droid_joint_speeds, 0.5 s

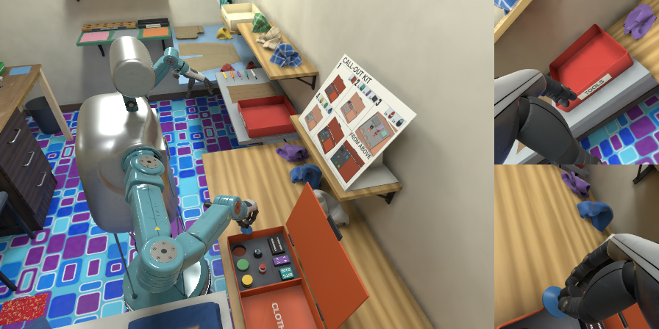R joints 71 95 -84 139 61 -39 23, 357 -301 124, 1 0 -100, 85 52 1, 13, tips 16 32 124, 21 60 125, 4 60 125. L joints 2 59 41 132 69 -100 19, 372 429 256, 0 0 -100, -100 0 0, 96, tips 15 12 123, 21 -106 124, 4 -106 125. Torso joints 298. Base. Camera 129 -948 1012, 25 70 -66, 94 -34 0

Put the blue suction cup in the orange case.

[-0.15, 0.25, -0.27, 0.00, -0.30, 0.35, 0.06, 1.00, 0.000, 0.000, 0.000, 0.000, 0.000, 0.000, 0.000, 0.000, 0.000, 0.00, 0.00, 0.00, 0.00, 0.00, 0.00, 0.00, 0.00, 0.000, 0.000, 0.000, 0.000, 0.000, 0.000, 0.000, 0.000, 0.000, 0.000, 0.000, 0.000, 0.000]
